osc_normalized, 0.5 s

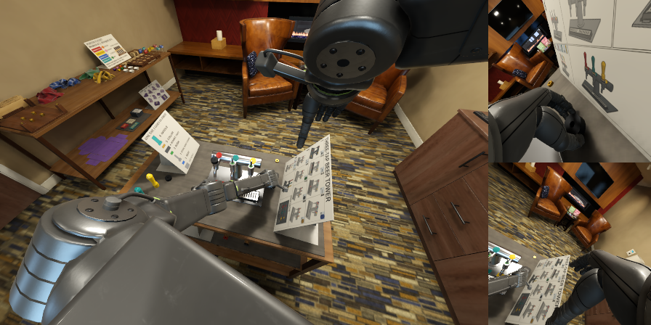R 408 56 569, 0 0 -100, 100 0 0, 81, tips 13 -10 103, 18 89 104, 3 90 105, -11 90 102, -24 88 86. L 606 135 23, 0 0 -100, -99 -12 0, 31, tips 13 -16 105, 20 -59 105, 5 -59 106, -8 -34 55, -18 -33 50. Base. Camera 121 39 773, 56 32 -77, 49 -87 0

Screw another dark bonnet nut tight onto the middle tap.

[0.000, 0.000, 0.000, 0.000, 0.000, 0.000, -1.00, 0.000, 0.000, 0.000, 0.000, 0.000, 0.000, 0.000, 0.000, 0.000, 0.000, 0.000, 0.000, 0.000, 0.000, 0.000, 0.001, -0.001, 0.006, 0.000, 0.000, 0.000, 0.65, 0.006, -0.044, -0.011, -0.005, 0.010, -0.004, 0.000, 0.011, -0.010, 0.000, 0.000, -0.013, 0.002, 0.000, -0.013, 0.000, 0.000, 0.000]
